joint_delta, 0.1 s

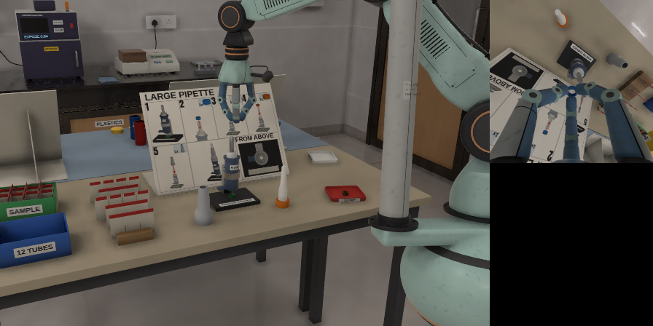R joints -58 33 72 -10 69 -56, 314 489 236, 2 0 -100, -44 90 0, 13, tips 0 -14 146, 14 7 146, -11 7 146. Torso joints 220. Base. Camera -902 531 555, 94 -5 -35, -5 -100 1

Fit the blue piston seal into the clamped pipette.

R490510502505489437488t500505498i494496496m506496497 B500500500
